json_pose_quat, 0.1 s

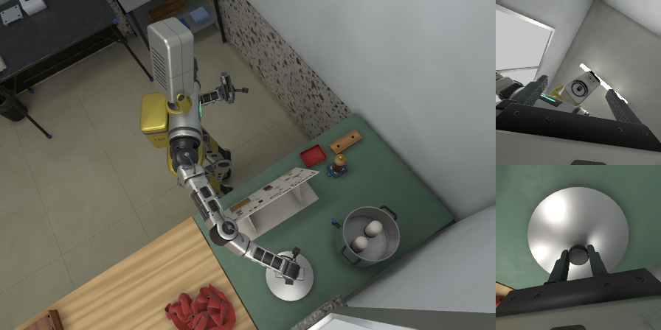R 393 -627 47, 0 0 -100, 98 -20 0, 34. L 218 149 366, 10 -46 88, -10 87 47, 110. Base. Camera 354 -738 1525, -6 40 -92, 99 -8 -10
{"right": {"position": [0.393, -0.627, 0.047], "rotation": [0.002, 0.775, 0.632, 0.001], "gripper": 0.034}, "left": {"position": [0.218, 0.149, 0.366], "rotation": [0.967, 0.243, 0.035, 0.063], "gripper": 0.110}, "base": [0.000, 0.000, 0.000]}

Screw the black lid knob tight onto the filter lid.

{"right": {"position": [0.393, -0.627, 0.044], "rotation": [0.002, 0.910, 0.414, 0.001], "gripper": 0.023}, "left": {"position": [0.218, 0.148, 0.366]}}
